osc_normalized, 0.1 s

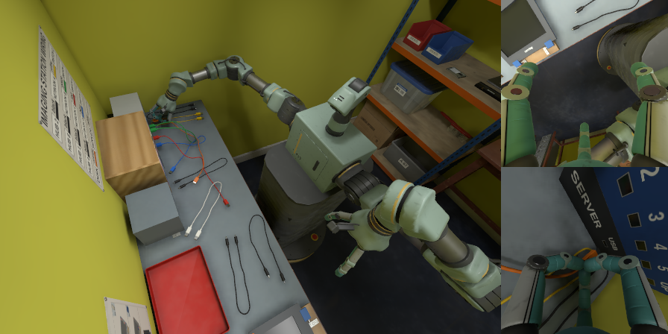R 548 -629 832, 59 -5 -81, 35 -89 30, 2, tips 0 -10 132, 6 4 130, -9 6 132. L 270 334 1126, 0 0 -100, 0 -100 0, 142, tips 0 82 147, 71 -41 147, -71 -41 147. Base. Camera 630 328 1714, -34 -45 -82, -86 49 9

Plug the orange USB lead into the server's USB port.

[0.000, 0.000, 0.000, 0.000, 0.000, 0.000, 1.00, 0.000, 0.000, 0.000, 0.000, 0.000, 0.000, 0.000, 0.000, 0.000, 0.000, 0.000, 0.000, 0.000, 0.000, 0.000, -1.00, 0.000, 0.000, 0.000, 0.000, 0.000, 0.000, 0.000, 0.000, 0.000, 0.000, 0.000, 0.000]
